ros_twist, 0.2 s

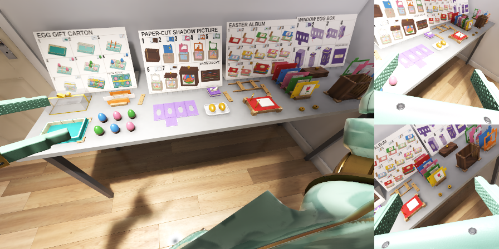R 131 -635 429, 62 -62 -48, -73 -67 -8, 110. L 442 103 303, 31 -91 -29, -95 -31 -2, 110. Base. Head -28 50. Camera 166 -36 493, 57 -30 -76, -47 -88 0

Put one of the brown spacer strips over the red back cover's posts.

right_twist: {linear: {x: -0.003, y: 0.001, z: 0.003}, angular: {x: 0.00, y: 0.00, z: 0.00}}
right_gripper: {position: 0.110}
left_twist: {linear: {x: 0.089, y: 0.060, z: -0.142}, angular: {x: 0.36, y: 0.04, z: -0.32}}
left_gripper: {position: 0.110}
cmd_vel: {linear: {x: 0.000, y: 0.000}, angular: {z: 0.00}}
head: {pan: 0.00, tilt: 0.00}
